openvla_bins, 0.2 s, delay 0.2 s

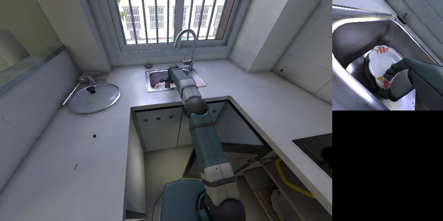R 18 -156 918, 3 79 61, -20 -60 78, 31, tips 16 25 124, 24 70 125, 7 72 125. Base. Head 6 46. Camera 1272, 0 -70 -72

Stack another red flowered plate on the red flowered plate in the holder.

128 120 124 136 127 129 36 128 131 127 128 126 127 128 125 127 128 128 128 128 128
